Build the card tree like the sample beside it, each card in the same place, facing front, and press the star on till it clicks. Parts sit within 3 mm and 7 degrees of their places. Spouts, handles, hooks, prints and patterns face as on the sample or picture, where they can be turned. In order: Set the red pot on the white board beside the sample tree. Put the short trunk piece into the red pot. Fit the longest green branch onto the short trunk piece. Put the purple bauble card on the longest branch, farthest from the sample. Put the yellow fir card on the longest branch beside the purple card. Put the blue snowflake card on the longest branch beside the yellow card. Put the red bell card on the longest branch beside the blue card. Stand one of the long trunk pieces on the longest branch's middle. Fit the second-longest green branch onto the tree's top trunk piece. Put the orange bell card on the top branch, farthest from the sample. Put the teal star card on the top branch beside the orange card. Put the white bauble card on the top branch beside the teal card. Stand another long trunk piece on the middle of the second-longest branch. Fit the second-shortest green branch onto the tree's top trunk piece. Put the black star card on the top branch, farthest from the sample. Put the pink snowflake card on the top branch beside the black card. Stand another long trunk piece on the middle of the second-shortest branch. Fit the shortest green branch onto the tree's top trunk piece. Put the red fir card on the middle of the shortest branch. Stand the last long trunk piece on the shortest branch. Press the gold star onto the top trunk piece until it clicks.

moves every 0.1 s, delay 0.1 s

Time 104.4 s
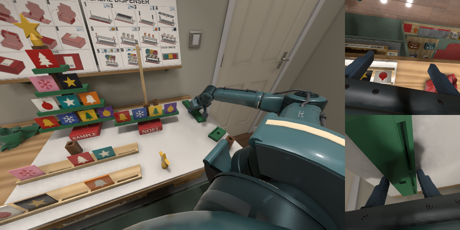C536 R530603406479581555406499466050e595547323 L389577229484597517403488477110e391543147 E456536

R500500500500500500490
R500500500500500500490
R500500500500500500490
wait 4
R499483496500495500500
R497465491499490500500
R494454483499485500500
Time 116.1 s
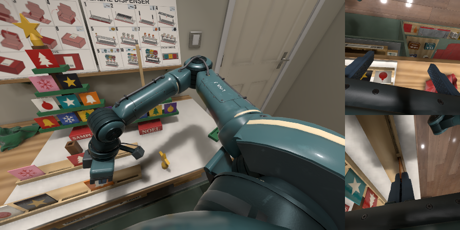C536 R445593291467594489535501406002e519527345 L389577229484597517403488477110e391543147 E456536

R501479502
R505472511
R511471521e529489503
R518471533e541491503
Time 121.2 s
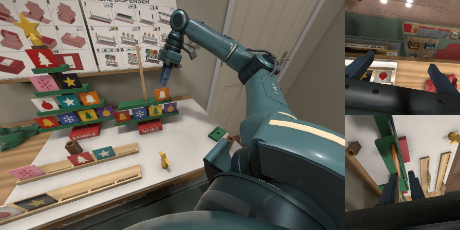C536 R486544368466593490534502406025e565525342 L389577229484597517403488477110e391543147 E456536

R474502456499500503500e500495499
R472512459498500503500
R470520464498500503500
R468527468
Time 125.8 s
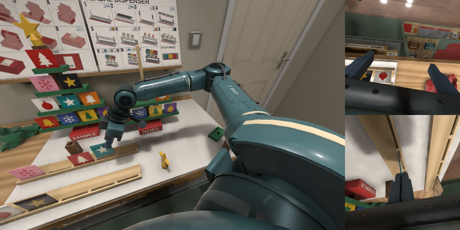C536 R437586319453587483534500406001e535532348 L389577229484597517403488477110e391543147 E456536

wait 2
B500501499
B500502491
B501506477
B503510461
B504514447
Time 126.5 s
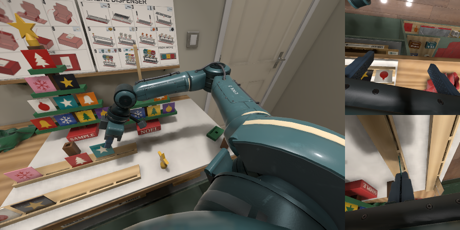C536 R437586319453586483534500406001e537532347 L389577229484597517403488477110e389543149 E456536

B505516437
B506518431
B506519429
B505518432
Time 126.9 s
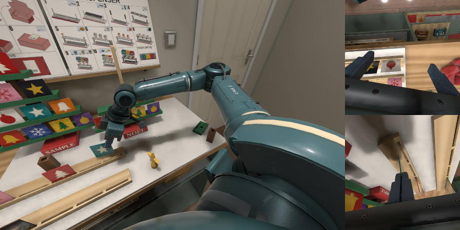C536 R437586319453586483534500406001e538532347 L389577229484597517403488477110e388543149 E456536

B504516439
B504513449
B503509463
B502505479
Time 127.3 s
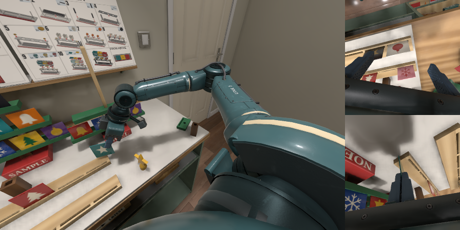C536 R437586319453586483534500406001e536532348 L389578229484597517403488477110e390543148 E456536

hold
hold
hold
hold
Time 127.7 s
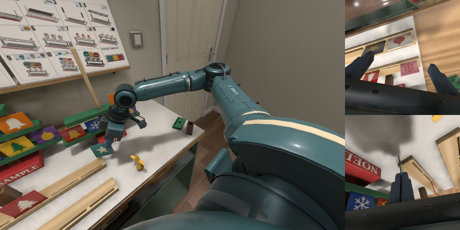C536 R437586319453587483534500406001e535532348 L389577229484597517403488477110e391543147 E456536

hold
R498488506500497500500
R497475512500494500500
R496464519500491500500
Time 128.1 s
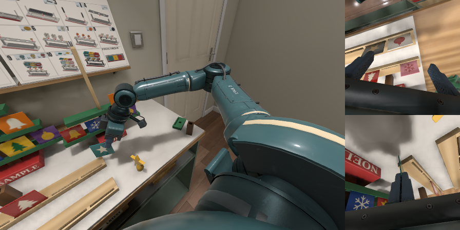C536 R437583320453587482537501407001e535531348 L389577229484597517403488477110e391543147 E456536

R496459523499489500500
R496456526499487500500
R496457527500487500500e488487497
R495459528500487500500
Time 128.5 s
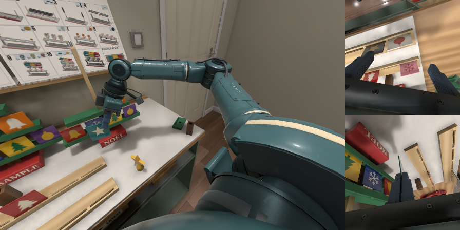C536 R435568329456587475549500413001e534529348 L389577229484597517403488477110e391543147 E456536

R493462529500487500500
R489472531500488500500
R486482533500490500500
R486494530500494500500
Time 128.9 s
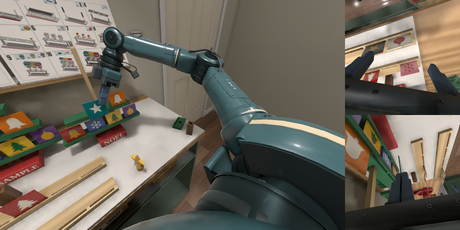C536 R431551343463587467566500425001e520524345 L389577229484597517403488477110e391543147 E456536

R487501525
R492503515
R497502506
hold
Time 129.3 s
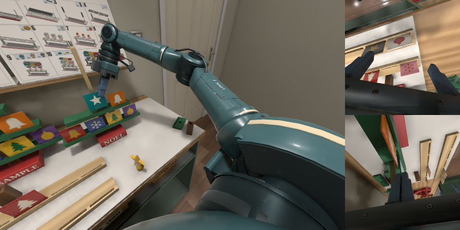C536 R427550351464587465569499428001e513524343 L389577229484597517403488477110e391543147 E456536

hold
hold
R500504501501500501500
R501507501e505499502
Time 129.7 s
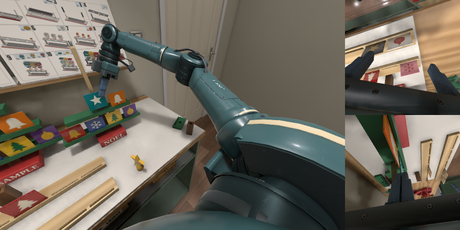C536 R427551352464587466569500428001e514525343 L389577229484597517403488477110e391543147 E456536

R501508501e503500502
R500505501
R500504500
R500503500
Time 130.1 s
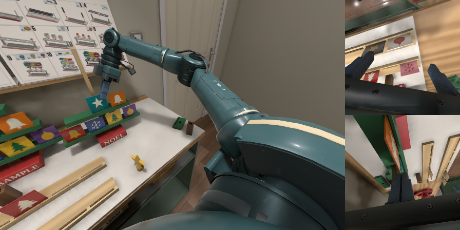C536 R427553352463587466569501428001e515525344 L389577229484597517403488477110e391543147 E456536

R500503500
R500504500
R500505500
R500506500
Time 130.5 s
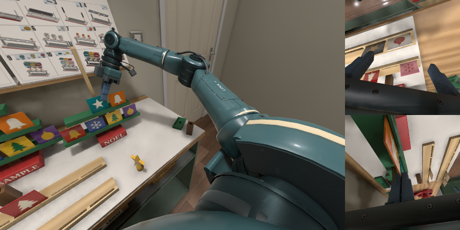C536 R427555352463587466569501428001e515526344 L389577229484597517403488477110e391543147 E456536

hold
hold
hold
E507500
E528500
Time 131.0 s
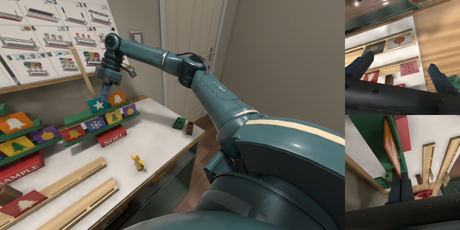C536 R427556352463587466569501428001e515527344 L389577229484597517403488477110e391543147 E456536

E560500
E594500
E622500
E639500
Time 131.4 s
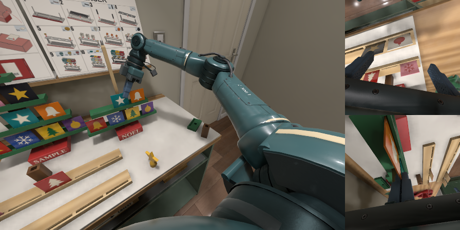C536 R462556367456587477548501412001e545527336 L393577258489597520401488503110e374543178 E471536

E644500
E635499
E613499
E581500
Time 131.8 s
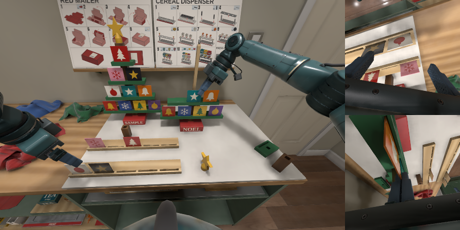C536 R547556364450587506490501401001e598527292 L428578312502597523420488558110e368543257 E506536

hold
hold
hold
hold
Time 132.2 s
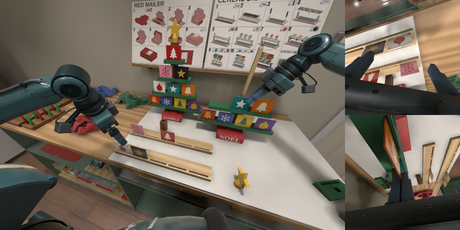C536 R574556351453587516469501405001e610527269 L448577325507597522434488574110e377543284 E518536

hold
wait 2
R500500500500500500517
hold
hold
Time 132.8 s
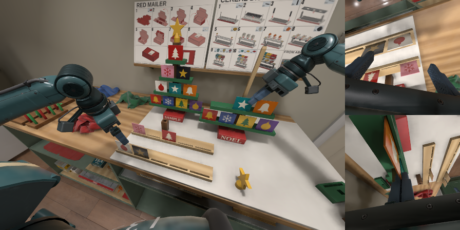C536 R575556350453587516469501405007e610527269 L448577326507597522434488574110e377543285 E518536

hold
R500495500 L500500500500502499460
R500482500 L499501501501509498460
R500472499 L498503502502515496460
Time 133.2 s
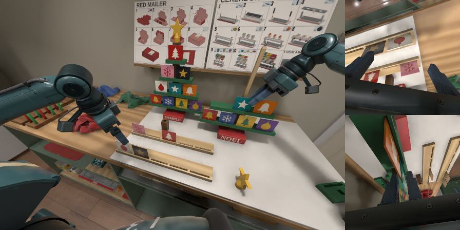C536 R575555350453587516469501405018e609525269 L448578326509597522436489576104e376542283 E518536

R501470495500503499500 L497504502502517495460
R504475486499507497500 L497503502501518495460
R509482472498512495500e520485472 L498503502501519495460
R512491461497515494500e527488461 L498503502501519494460
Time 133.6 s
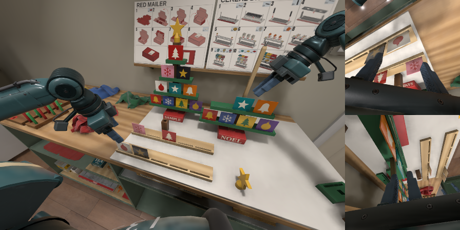C536 R576543346457588519462501407018e612520264 L447579327522596519457491590068e373539275 E518536

R513498456496516495500e528494457 L497503501500519494460
R514506455496517496500 L497504501500519494500
R515515456497517496500 L497504501499519495500
R515522457497517496500 L497504501499519495500
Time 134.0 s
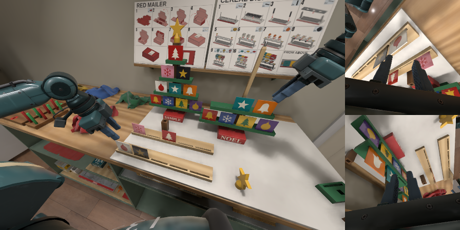C536 R582544328469592524441501420018e624520245 L446581327535593511483495598032e372538270 E518536

R515526458496517497500 L497504501499519495500
R514528458495517497500 L496504500498519495500
R514528458495517497500 L496504499497519495500
R513527458495517497500 L496504500497518495500
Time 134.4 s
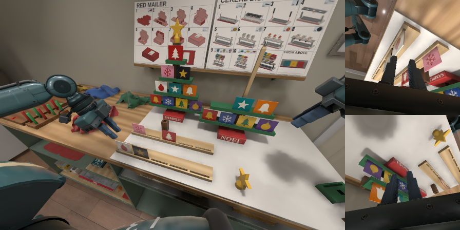C536 R588555310480594527422501437018e631526227 L445582327544590497510498599024e372538272 E518536

R513528458495517497500 L497503500498515496500
R512528457494517497500 L498502500498512497500
R510529457494517498500
R509527459494516498500
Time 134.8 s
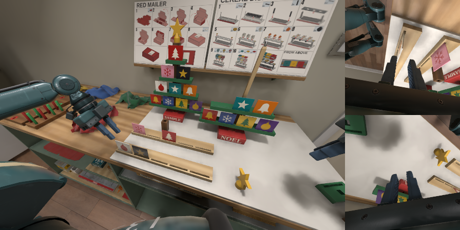C536 R593566294489596525410501456018e633531215 L444583327548587486529500596024e373540274 E518536

R507524463495514498500
R505518473496511499500
R503509486
hold
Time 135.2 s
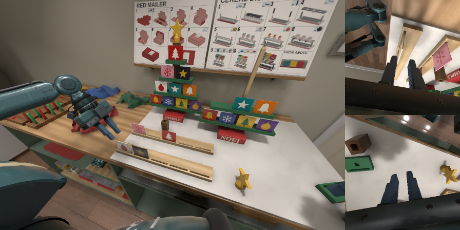C536 R597577278496598520403500477018e632539201 L444584327548586485530500595024e373540275 E518536

hold
hold
hold
L501514497500502500500
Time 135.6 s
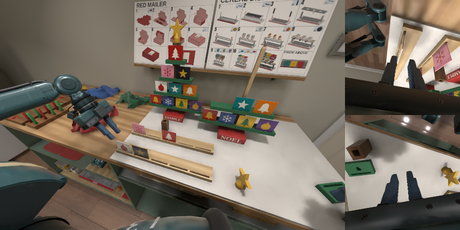C536 R597577278495598519403500477018e632538201 L444584327548587485530500595024e373540275 E518536

L503527495499503501500
L502528496
L501521498500501500500
L500512499
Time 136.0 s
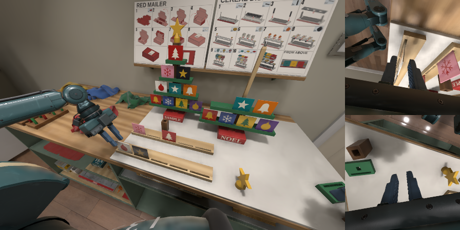C536 R597577278495598519403500477018e632538201 L444594325547587482533501594024e373540275 E518536

hold
hold
L500499500500500500476
hold
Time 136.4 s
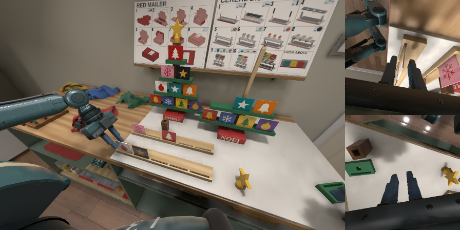C536 R597577278495598519403500477018e632538201 L444595325547587483533501594024e373541275 E518536

hold
hold
hold
hold
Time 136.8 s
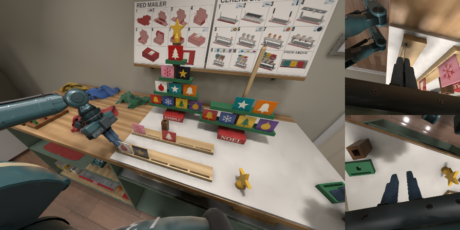C536 R597577278495598519403500477018e632538201 L444595325547587483533501594001e373541275 E518536

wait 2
L500491500
L500479500
L501465500
L502455500
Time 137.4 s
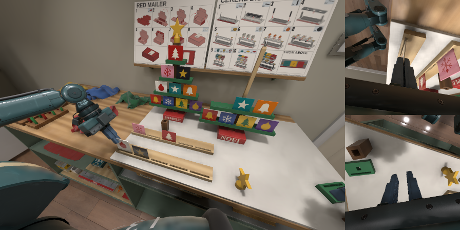C536 R597577278495598519403500477018e632538201 L444589325547587483533501594001e373540275 E518536

L506449501
L510448502500499499500
L515454504
L521463506
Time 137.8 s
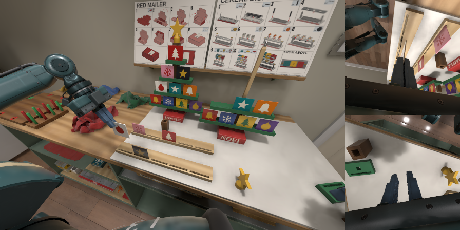C536 R597577278495598519403500477018e632538201 L448565327547587484532500595001e376542282 E518536

L533475510e521506540
L544483514e528504545
R500501500 L550489516499500499500
L552492516
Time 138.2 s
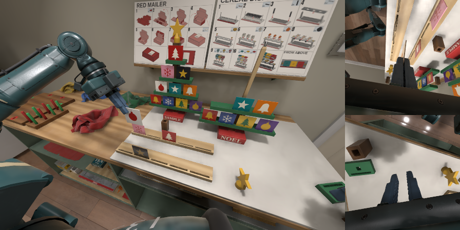C536 R597577278495598519403500477018e632538201 L465557332547587483533501595001e387544300 E518536

L553493516
L553494516
R500500500 L552495516500500499500
L552495516
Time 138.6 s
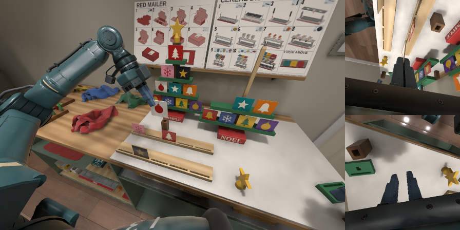C536 R597577278496598519403500477018e632538201 L488554339547587483533501594001e405544316 E518536

L552495516e544492523
Re500499499 L552496516e545490519
L552496516e547490516
L552497516500501499500e549490513
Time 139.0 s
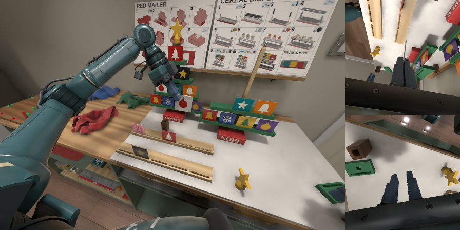C536 R597577278495598519403500477018e632539201 L510553346547587483533501594001e425540325 E518536

L552499516
L552500516
L552502516
L551504515501499500500
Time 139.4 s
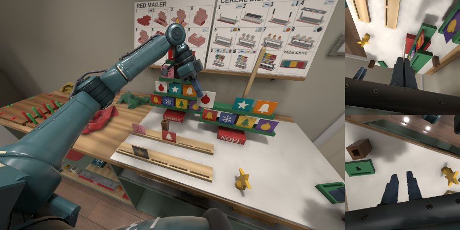C536 R597577278496598519403500477018e632538201 L532552353547587483534501594001e448536327 E518536

L546506514500498500500
L538505512500498499500
L521503507501498499500
L506501504
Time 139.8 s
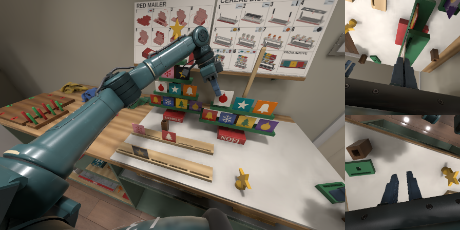C536 R597577278495598519403500477018e632538201 L547554357547587483532501595001e463534325 E518536

hold
hold
L499504502501501501500
L499507504501502502500
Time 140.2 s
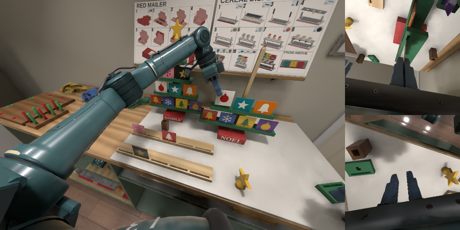C536 R597577278495598519403500477018e632539201 L548555358547587485532499595001e465533325 E518536

L499507503
L500505501
L500504501
L500504501
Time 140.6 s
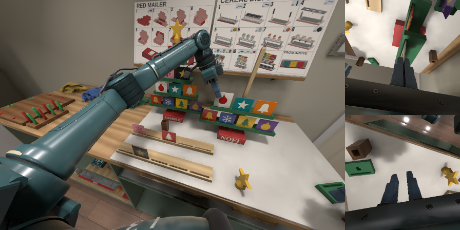C536 R597577278495598519403500477018e632539201 L548557359546588485533499594001e466534325 E518536

L500504500
L499504500
L499505500
L500505500
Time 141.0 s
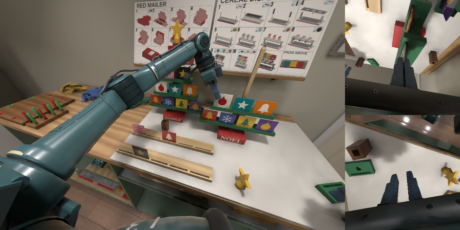C536 R597577278495598519403500477018e632539201 L547559359546588485533499594001e465535325 E518536

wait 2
L500500500
hold
E498499
E483495
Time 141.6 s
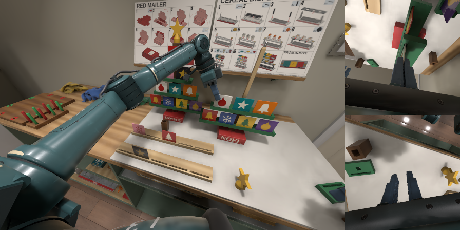C536 R597577278495598519403500477018e632539201 L547560359546588485533499594001e465536325 E518536

E455488
E420478
E389470
E370465
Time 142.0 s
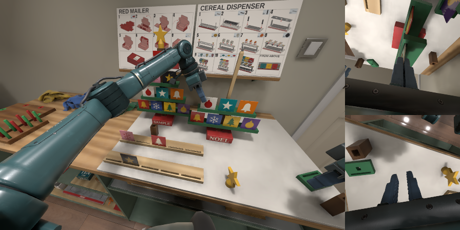C533 R584579296492598518410500457018e635540229 L519561366548588494513499599001e445537315 E506533

E366464
E377467
E402474
E438484
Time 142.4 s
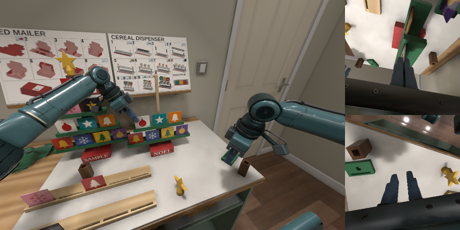C524 R536582330484598511445500416018e614543298 L444564355544588520459499591001e407541274 E475524

hold
hold
hold
hold
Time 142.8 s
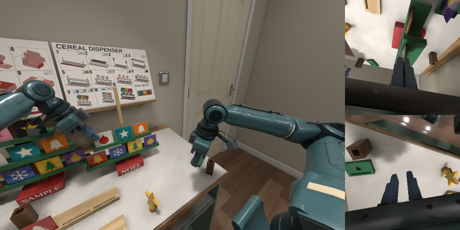C522 R519583334482598508459500409018e601544315 L425565345540588527445499584001e401542259 E466522

hold
hold
L500500500500500500517
hold
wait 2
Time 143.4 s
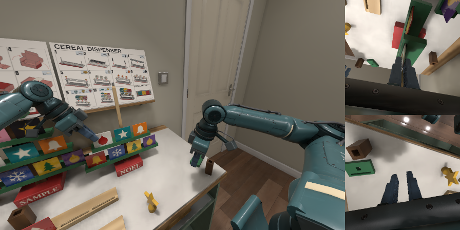C522 R519583334482598508459500409018e601544315 L425565344540588527445499584015e401542258 E465522

R501500500500500500534 L500499500
R508501504502501504500 L500487500
R517502508504501508500 L500473500
R526501512505502511500e527527460 L499470495500498501500
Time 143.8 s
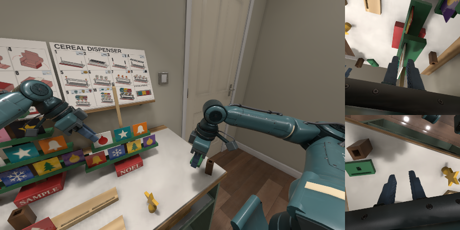C522 R520583335480598509458500409031e603545313 L425563344540588527445500584018e402540259 E465522

R531500516507502513500e527532453 L494475488499495501500e492485490
R532500517507502515500 L485484473498490502500
R533502516508502515500 L478492459497486503500
R532507514508502514500 L476501451497485503500
